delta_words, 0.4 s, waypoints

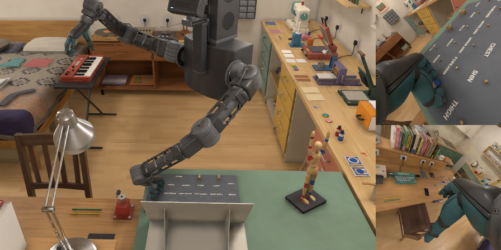R -516 577 1630, 0 100 0, -72 0 -69, 96, tips 15 -12 123, 21 106 124, 4 106 125, -13 107 122. L -148 1182 1282, 3 100 0, -48 1 -88, 17, tips 17 -24 106, 17 -69 108, 6 -44 74, -10 -40 66. Base. Camera 1186, 0 52 85, 100 0 0

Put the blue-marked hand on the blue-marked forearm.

R right 0t500500500i500500500 L down 1 close 8t500496500i501508500m501500500r500500500 B500500500
